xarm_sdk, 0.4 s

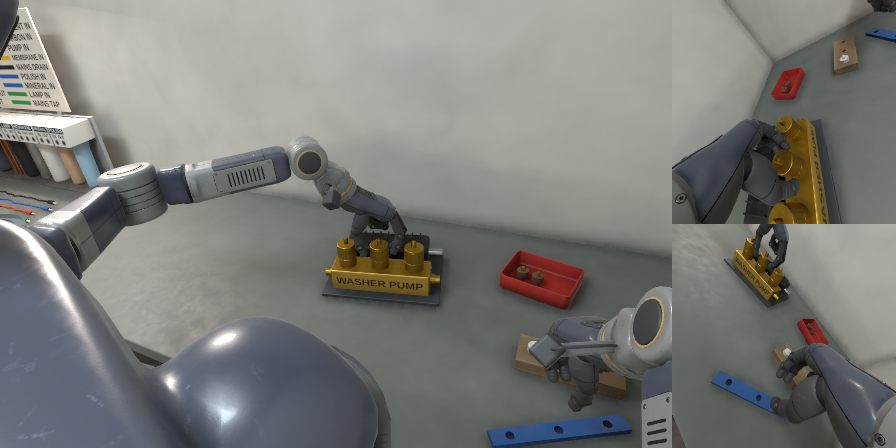R 447 -339 96, 0 0 -100, 84 54 0, 28, tips 15 26 125, 24 68 126, 7 69 126, -10 41 66, -22 39 59. L 617 27 103, 0 0 -100, -65 76 0, 43, tips 14 -18 124, 24 -75 125, 6 -76 126, -10 -41 60, -22 -40 54. Base. Camera -1 -334 594, 69 51 -51, 54 -84 -11
right.set_servo_cartesian([446.9, -338.8, 96.1, 179.8, -0.1, 122.8])
right.set_gripper_position(245)
right.move_thumb(14.9, 25.5, 124.7)
right.move_index(24.0, 67.8, 125.5)
right.move_middle(6.8, 68.6, 125.8)
right.move_ring(-9.7, 40.5, 66.0)
right.move_little(-21.5, 39.3, 59.1)
left.set_servo_cartesian([616.9, 27.3, 102.9, -179.9, 0.0, -139.5])
left.set_gripper_position(378)
left.move_thumb(14.4, -17.7, 124.4)
left.move_index(23.6, -74.9, 125.1)
left.move_middle(5.7, -75.8, 125.9)
left.move_ring(-9.9, -40.9, 59.7)
left.move_little(-21.8, -40.2, 54.5)
base.move(0.0, 0.0, 0.0)

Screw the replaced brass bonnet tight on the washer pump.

right.set_servo_cartesian([446.8, -339.3, 95.7, 179.8, -0.1, 122.8])
right.move_thumb(14.8, 25.7, 124.7)
right.move_index(24.0, 67.9, 125.5)
right.move_middle(6.7, 68.6, 125.7)
right.move_ring(-9.8, 40.6, 65.8)
right.move_little(-21.4, 39.3, 59.2)
left.set_servo_cartesian([616.5, 26.1, 102.3, -179.9, -0.3, -101.5])
left.set_gripper_position(382)
left.move_thumb(14.6, -17.8, 124.4)
left.move_middle(6.7, -75.8, 124.9)
left.move_ring(-9.8, -40.3, 65.6)
left.move_little(-22.0, -40.3, 58.6)
base.move(0.1, 0.0, 0.0)
